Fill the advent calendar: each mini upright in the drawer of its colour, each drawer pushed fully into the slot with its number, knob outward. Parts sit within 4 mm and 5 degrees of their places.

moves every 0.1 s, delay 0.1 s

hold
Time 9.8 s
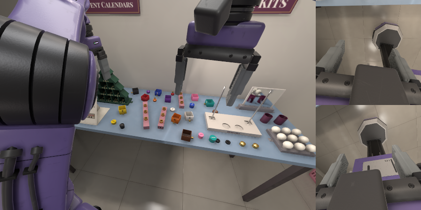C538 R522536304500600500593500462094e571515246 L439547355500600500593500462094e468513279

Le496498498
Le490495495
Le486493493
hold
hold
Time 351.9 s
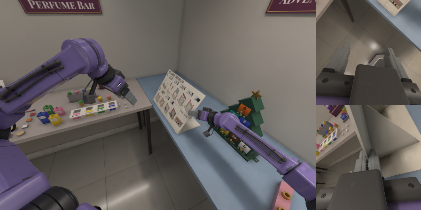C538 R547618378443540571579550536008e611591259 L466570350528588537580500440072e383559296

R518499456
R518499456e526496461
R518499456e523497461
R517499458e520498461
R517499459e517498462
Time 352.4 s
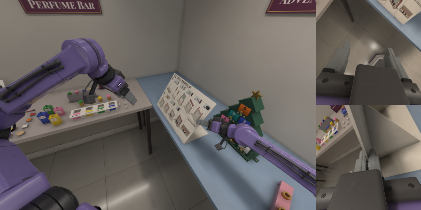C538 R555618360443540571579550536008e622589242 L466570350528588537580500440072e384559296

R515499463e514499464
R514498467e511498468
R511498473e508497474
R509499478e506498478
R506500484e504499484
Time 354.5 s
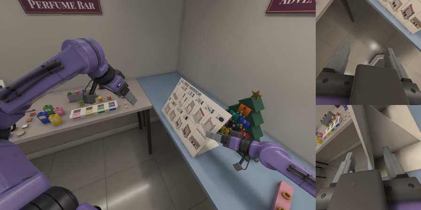C538 R564616340442540571579550536060e628588224 L466570350528588537580500440072e384559296

R521481470
R525476461
R524473458
R520473459
R513477466
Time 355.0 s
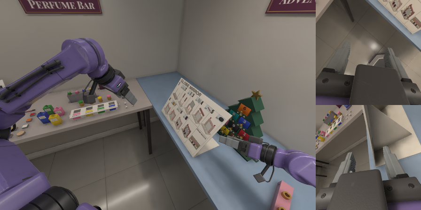C538 R573607326443540571579549536060e629582206 L466570350528588537580500440072e383559296

R508483475
R504489484
hold
hold
hold
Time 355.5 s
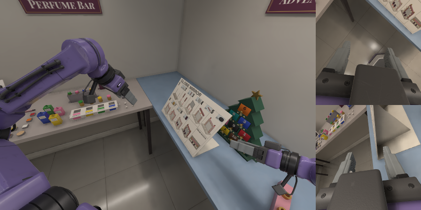C538 R575602319443540571579549536060e628580199 L466570350528588537580500440072e384559296

hold
hold
hold
hold
hold
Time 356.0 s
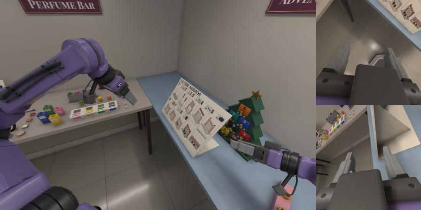C538 R575602319442540571579550536060e628580199 L466570350528588538580500440072e384559296

hold
hold
hold
hold
hold
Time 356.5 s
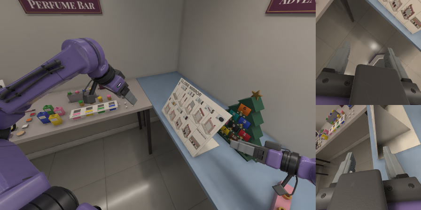C538 R575602319442540571579550536060e628580199 L466570350528588537580500440072e384559296

done
